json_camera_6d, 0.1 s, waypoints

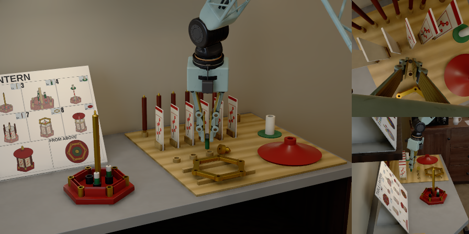R 96 49 1799, 2 86 50, 100 2 -7, 12. Camera 675, 0 -95 -31
{"arm": {"position": [0.096, 0.049, 1.799], "rotation": [0.072, -0.504, 0.861, 0.997, 0.022, -0.070], "gripper": 0.012}}

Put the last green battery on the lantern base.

{"arm": {"position": [0.093, 0.027, 1.787], "rotation": [0.071, -0.501, 0.862, 0.997, 0.020, -0.070], "gripper": 0.000}}
